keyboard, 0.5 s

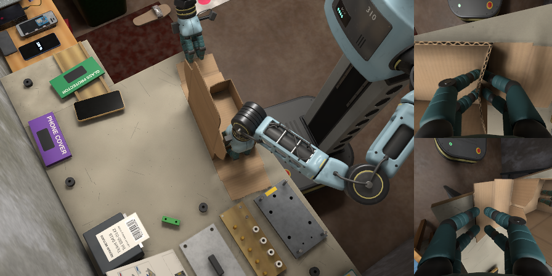R 17 1068 735, 20 85 -49, 32 -53 -79, 6, tips 18 -13 132, 19 9 131, -19 10 131, -19 -13 132. L 140 1090 431, -4 100 6, 37 7 -93, 0, tips 17 2 129, 19 -10 130, -19 -8 130, -19 4 129. Base. Camera 1114, 5 92 39, 100 -5 0

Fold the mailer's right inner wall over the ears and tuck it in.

R> d8 r23 s20 x6 thumb 1 2 -1 ring 0 3 0
